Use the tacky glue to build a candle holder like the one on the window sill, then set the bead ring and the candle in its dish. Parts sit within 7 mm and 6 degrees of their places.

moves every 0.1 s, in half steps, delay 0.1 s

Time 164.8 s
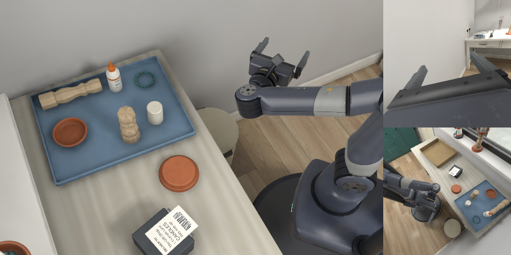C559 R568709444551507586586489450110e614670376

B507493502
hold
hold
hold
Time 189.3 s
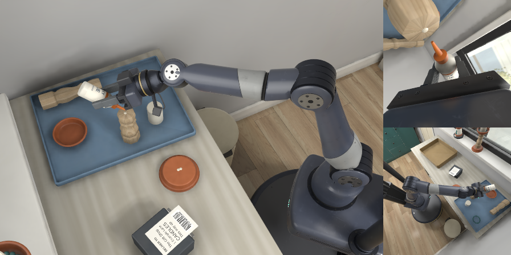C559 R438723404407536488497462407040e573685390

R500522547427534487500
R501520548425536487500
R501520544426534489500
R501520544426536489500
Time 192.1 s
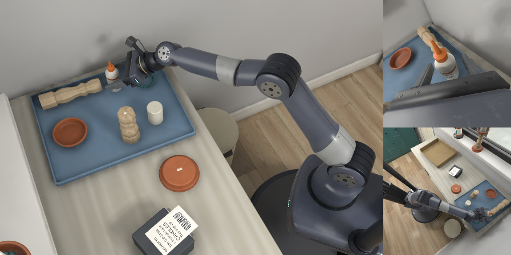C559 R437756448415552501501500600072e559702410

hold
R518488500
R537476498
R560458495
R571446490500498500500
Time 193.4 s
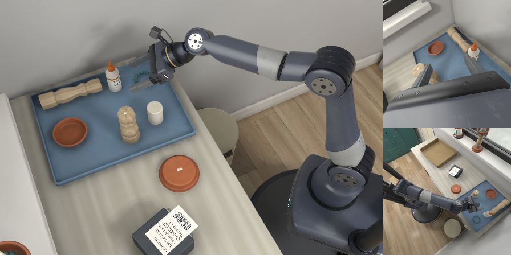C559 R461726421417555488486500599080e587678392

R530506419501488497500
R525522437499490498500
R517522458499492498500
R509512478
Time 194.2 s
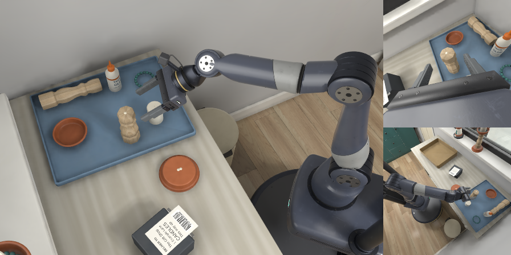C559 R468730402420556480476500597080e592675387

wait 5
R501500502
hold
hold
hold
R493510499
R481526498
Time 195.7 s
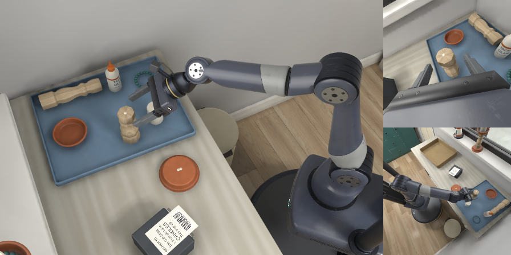C559 R459739401420557480476500597072e581680389

R472520493
R482512495
hold
hold
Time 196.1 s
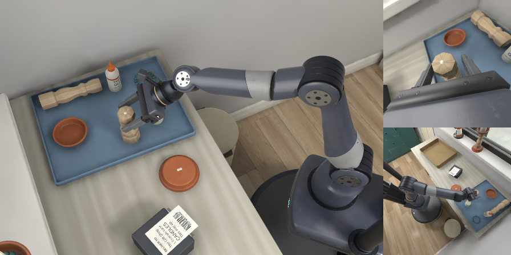C559 R453744400420557480476500597069e577682390

R503498501500500500460
R503498501500500500460
R503498501500500500460
R502498499500500500460
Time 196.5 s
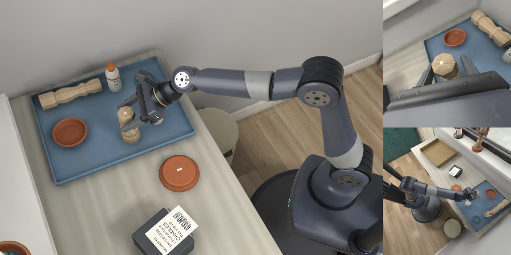C559 R453743400420557480476500597056e577682390

R500498500500500500460
R500498500501500502490
R503498501501500502490
R503498501500500500490
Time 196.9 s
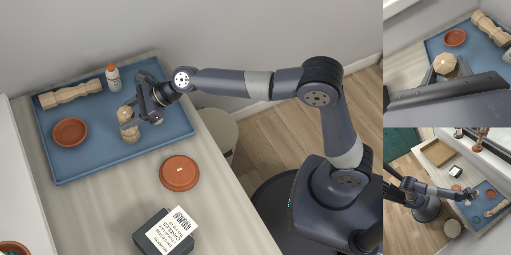C559 R453743400420556481476500597050e577682389

hold
hold
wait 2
R503480501
R505462497
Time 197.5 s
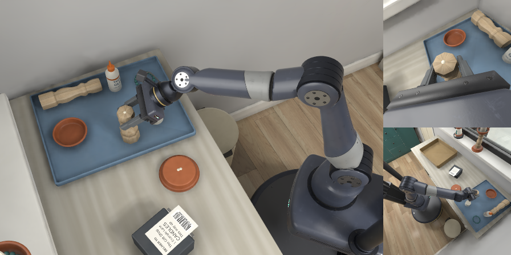C559 R453743400420557481476500597050e577682389

R524446486
R546444471498498501500
R568460458498496501500
R584482448500496500500
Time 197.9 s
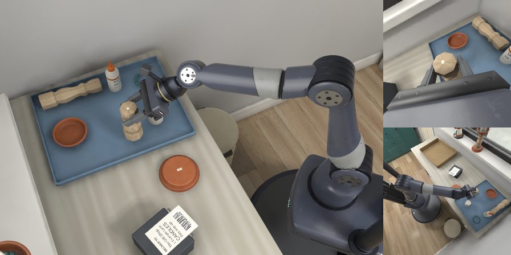C559 R460733396420556480476500597050e588677386

R591494445500494500500
R590498443500494500500
R590502443500494500500
R590502443500492500500
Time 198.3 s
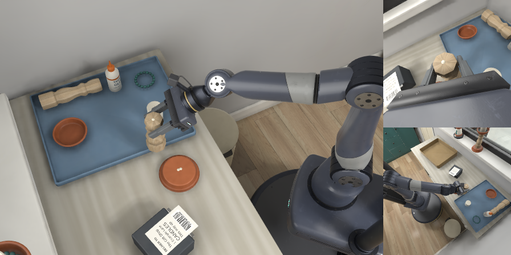C559 R479732383420556477472500596050e607671379

R589502446499492498500
R585504446499492498500
R571504454
R556502464500496500500
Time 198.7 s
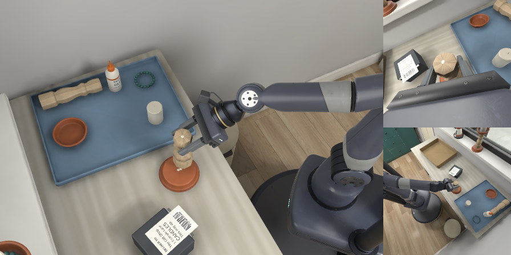C559 R498733371422556473467500594050e624670376

R538500477500496500500
R523500487
R511500495
hold
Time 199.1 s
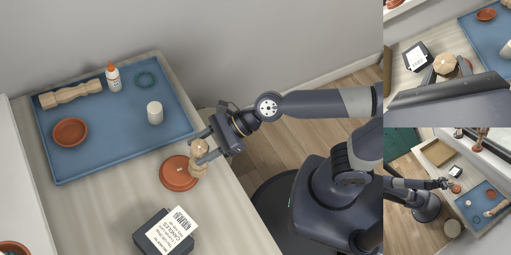C559 R505733367422556471465500594050e630670375

hold
hold
hold
R484500503
R466504508
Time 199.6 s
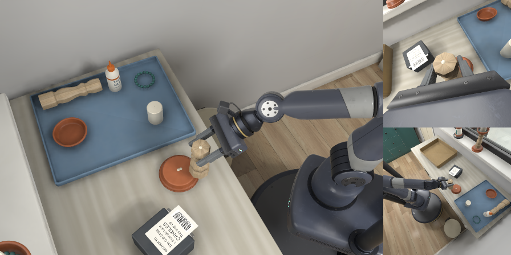C559 R505733367422556471465500594050e628670375

R448508512
R440510514
R454518511500500500500
R475524508
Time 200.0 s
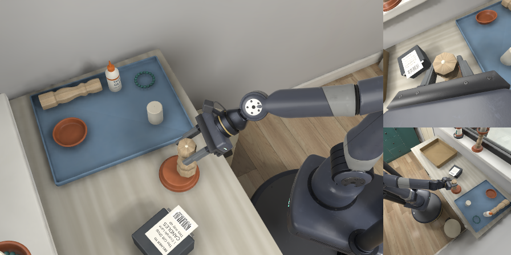C559 R493735369423556471465500594050e615670377

R491520504
R498516501
R503508501
hold
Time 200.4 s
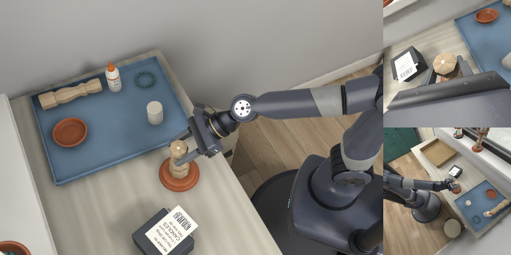C559 R491739369422556471465500594050e613670377

hold
R503502501500500500522
hold
hold
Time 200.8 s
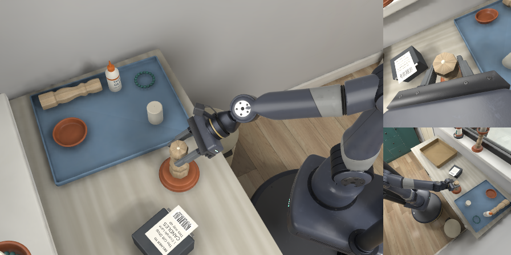C559 R491740369422556471465500594059e613670377

R500500500
hold
hold
hold
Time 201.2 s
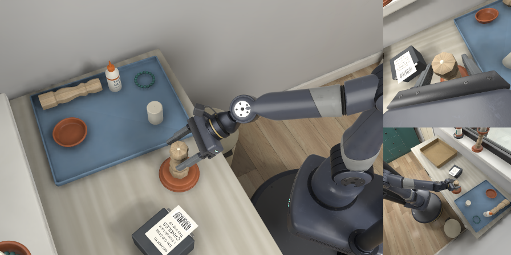C559 R491740369422556471465500594072e612670377

R517488507
R533474513
R544452523
R540436532
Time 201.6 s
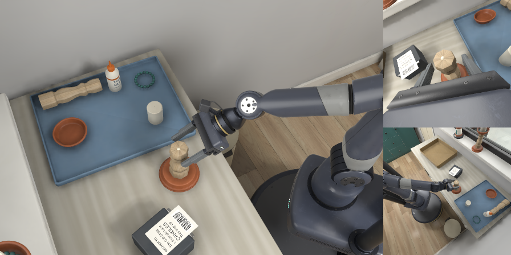C559 R497734372422556471465500594072e620670376

R495430536500502500500
R444438536500504500538
R412460538500506500500
R406482539499506503500
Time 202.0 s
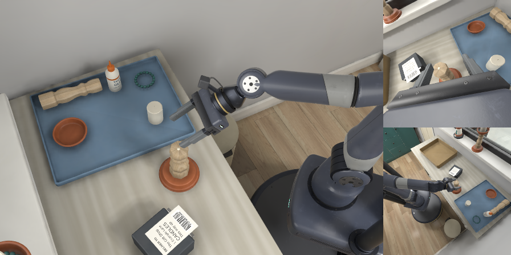C559 R488722380422556473468500595084e615670378

R403506538499506503500
R405524537499506503500
R407538536499508503500
R413544536
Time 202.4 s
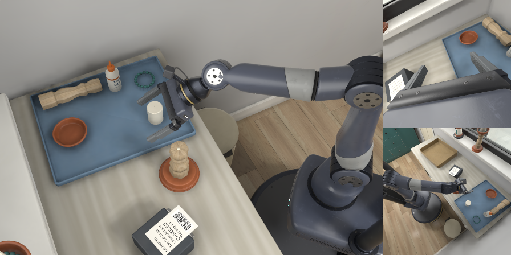C559 R467726388420555477472500596110e594674383

R415550535500506504500
R415552537500506504500
R415552535499506503500
R415552535499506503500
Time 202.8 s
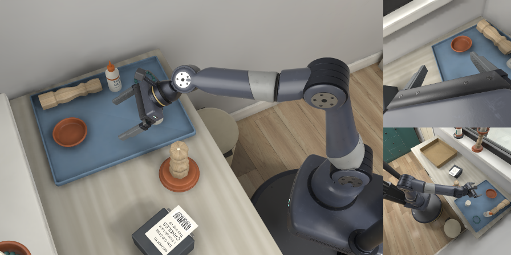C559 R447738396418554480476500597110e575683388

R416550534501506502500
R421548534501506502500
R433540528499504503500
R446532522499504503500
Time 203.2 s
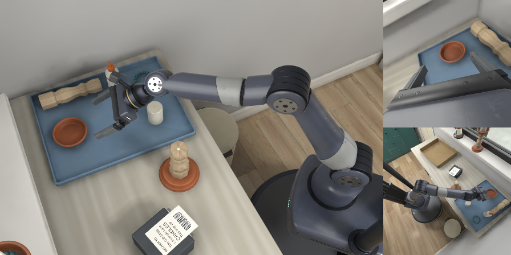C559 R430749403417553482479500598110e558697393

R465518515
R479510508501502502500
R493504503
hold
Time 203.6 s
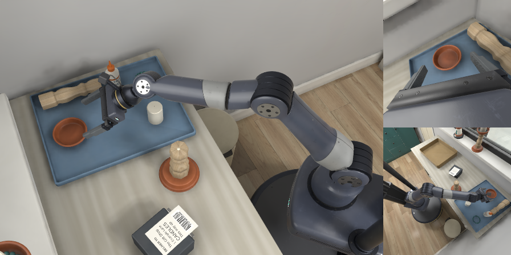C559 R424752405417553484481500598110e553702394

R503498501
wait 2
R492508497
R483518493
R472530487
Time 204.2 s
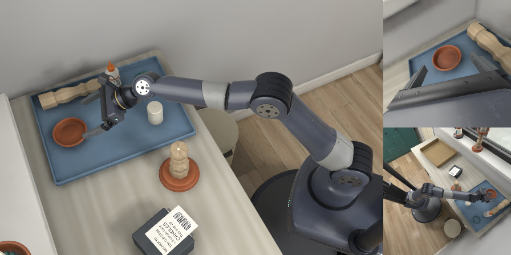C559 R423754404417553484481500598110e551705394

R463536487
R463536489
R470526492
R472518493
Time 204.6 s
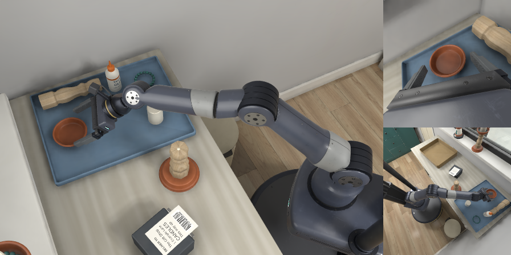C559 R415761402417553484481500598110e544714394

R473518495
R480514496
R488508499
R496502500
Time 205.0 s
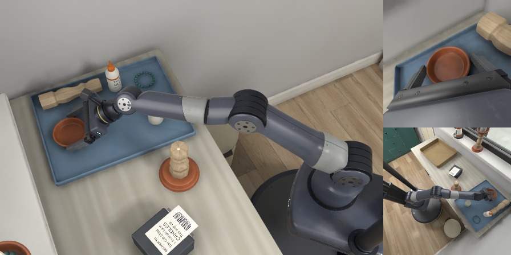C559 R409765401417553484481500598110e540722394

hold
hold
R503498501500500500460
R501498502500500500460
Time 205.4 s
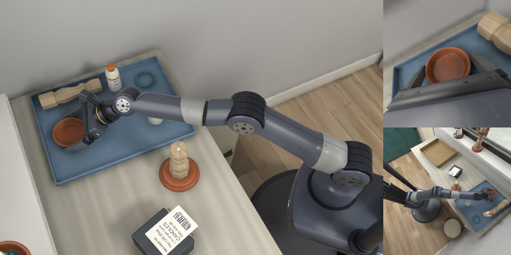C559 R409766401417553484481500598109e540722394

R501498502498500501460
R503498501500500500490
R503498501500500500490
R502498499500500500490
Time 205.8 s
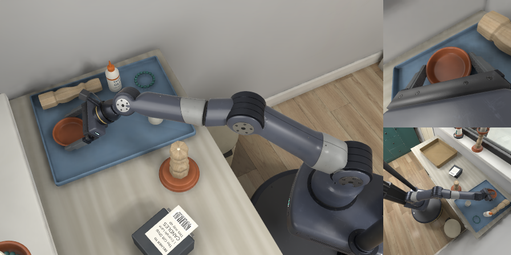C559 R409766401416553484481500598104e540722394

hold
hold
R503498501
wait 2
R528484502
R556468506500498500500
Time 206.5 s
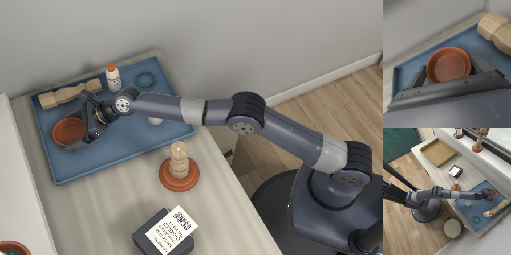C559 R409766401417553484481500598103e542719394

R580450508500494500500
R593446508500494500500
R599442507500494500500
R599446507500494500500
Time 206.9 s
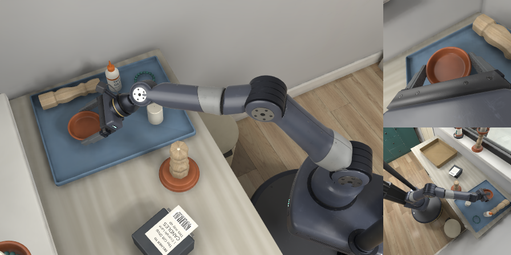C559 R427755402417552481478500598103e557698394

R598446506500494500500
R599444507499494498500
R597444506499492498500
R597444508500492500500
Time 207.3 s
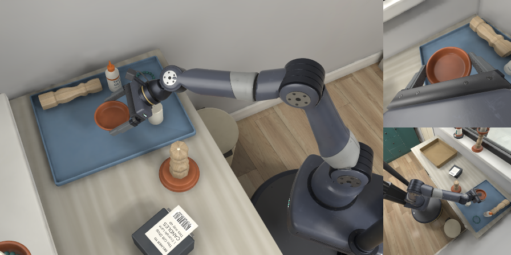C559 R448744404418552477474500596103e575684393

R599442507500494500500
R598442506500494500500
R595446507500492500500
R593448508
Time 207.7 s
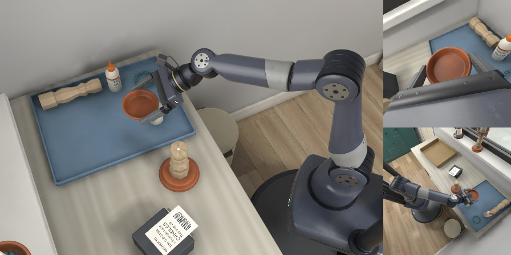C559 R470732406419552474469500595103e594675389

R579454506499494498500
R562462503
R544474503500496500500
R530480503
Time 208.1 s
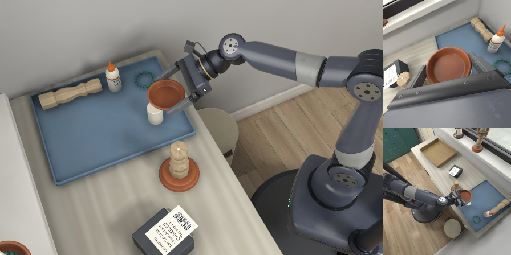C559 R486723407420552471466500594103e605672385

R516490501
hold
R501498502
hold
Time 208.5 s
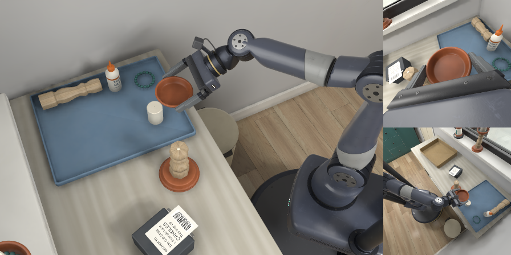C559 R489721407420552470465500594103e607671384

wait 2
R505500478
R506502453
R509502431
R510502420
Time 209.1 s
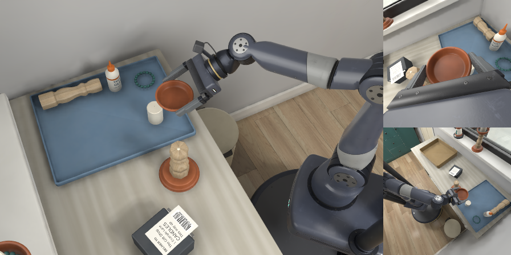C559 R489722401420552470465500594103e611671381

R512502414
R511502417
R511502417
R511506421
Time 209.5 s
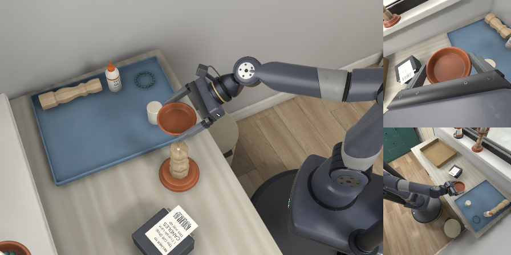C559 R491723382420552470465500594103e618670377

R508514438
R506522462
R503522483
R503518496
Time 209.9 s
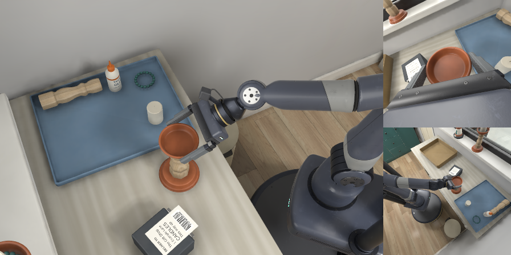C559 R493727370420552470465500594103e619670376

hold
R501502502
hold
hold
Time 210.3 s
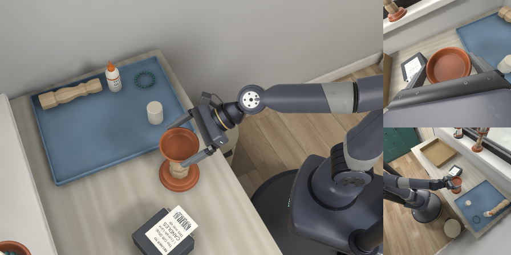C559 R493728370420552470465500594103e619670377

R501502502501500497510
hold
R501502502500500500500
hold
R508494503
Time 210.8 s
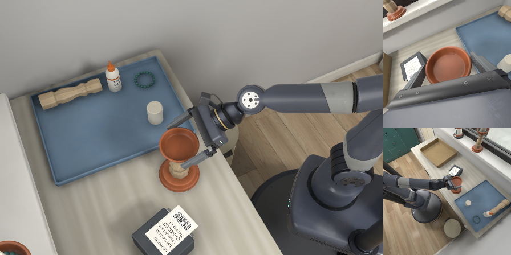C559 R493729370420552470465500594110e619670377

R520486508
R536476514
R552466519
R556464519
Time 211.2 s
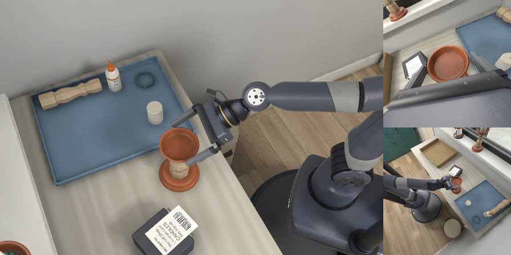C559 R498725372420552470465500594110e627670375

R549468518
R534476515
R520486510
R512492506
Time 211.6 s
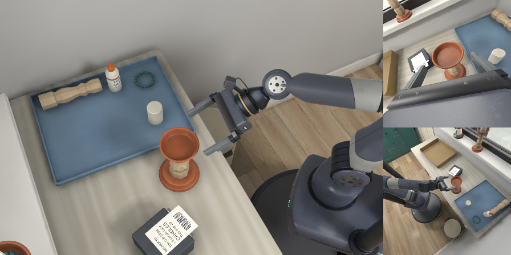C559 R508718375420552470465500594110e635671372

hold
hold
hold
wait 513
R495492518500502500460
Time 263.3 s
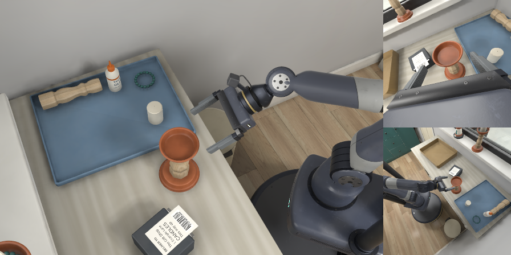C559 R509718376420552470465500594110e636671372

R487486537500506500460
R473484564500512500460
R466486585499514498460
R462500596501516497460
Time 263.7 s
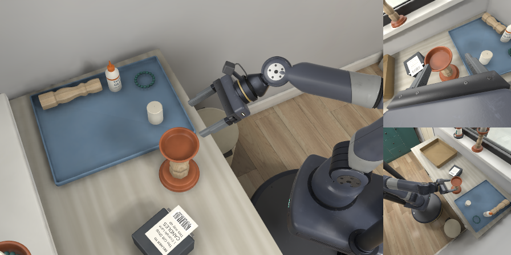C559 R504715389419553476472500596078e629670373

R461518599501518497460
R463534593502518499460
R464544591502518499460
R467552587499518498464
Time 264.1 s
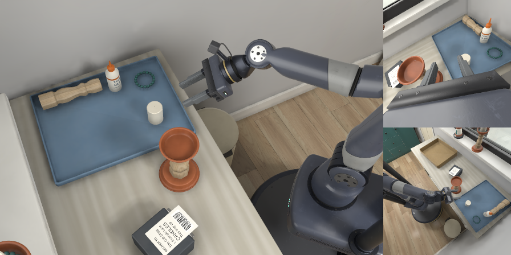C559 R495722409417554487485500599042e616670379

R468556585499518498500
R469560582502518499500
R470560581502516499500
R471560583501516497500
